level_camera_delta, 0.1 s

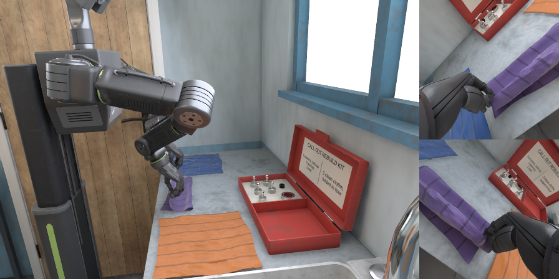R -156 451 882, -21 98 -2, 97 21 9, 0, tips 12 45 100, 21 47 106, 3 50 105, -10 42 102, -23 43 92. L -176 451 1100, -22 98 -2, -97 -22 -10, 0, tips 13 -50 98, 19 -50 107, 2 -41 104, -11 -38 102, -23 -40 92. Base. Camera 514, -1 28 96, 100 5 0

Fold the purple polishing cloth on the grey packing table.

R527474502501500497500t505519488i495483492m501489495r500500500l500500500 L527473504501500496500t504484489i497525489m502507496r500500500l500500500 B500500500
